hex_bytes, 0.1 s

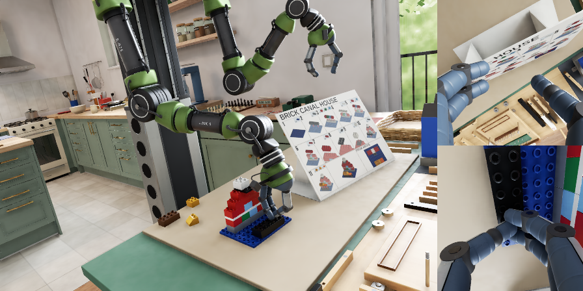R 82 413 770, -13 98 15, -64 -20 74, 0, tips 0 -1 141, 12 3 146, -12 5 146. L 355 91 1122, 0 100 0, 100 0 3, 46, tips 0 32 146, 12 -30 146, -12 -31 147. Base. Camera 467, -4 25 97, 99 17 0

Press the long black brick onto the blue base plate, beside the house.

8008047F8800800800FFA80080F7F5800800800800800800800800800800800800A39800800800800800800800800800800800800
